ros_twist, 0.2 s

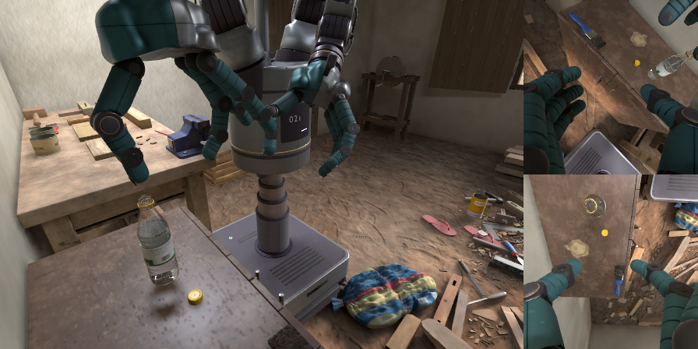R 498 -583 323, 0 0 -100, -5 100 0, 95, tips 0 -72 232, 37 164 206, 0 51 233, -37 164 206. L 499 -306 244, 32 -63 -70, -69 -66 28, 111, tips 0 73 232, 37 -66 235, 0 -66 235, -37 -66 235. Camera 922 -730 491, -72 53 -45, 61 79 -4

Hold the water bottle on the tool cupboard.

right_twist: {linear: {x: 0.032, y: -0.021, z: -0.056}, angular: {x: 0.00, y: -0.01, z: 0.04}}
right_gripper: {position: 0.074}
right_thumb: {thumb_x: 0.000, thumb_y: 0.041, thumb_z: 0.000}
right_index: {index_x: 0.000, index_y: 0.000, index_z: 0.000}
right_middle: {middle_x: 0.000, middle_y: -0.034, middle_z: -0.070}
right_ring: {ring_x: 0.000, ring_y: 0.000, ring_z: 0.000}
left_twist: {linear: {x: -0.094, y: -0.158, z: -0.094}, angular: {x: -0.38, y: -0.39, z: -0.42}}
left_gripper: {position: 0.105}
left_thumb: {thumb_x: 0.000, thumb_y: -0.041, thumb_z: 0.000}
left_index: {index_x: 0.000, index_y: 0.002, index_z: 0.000}
left_middle: {middle_x: 0.000, middle_y: 0.002, middle_z: 0.000}
left_ring: {ring_x: 0.000, ring_y: 0.002, ring_z: 0.000}
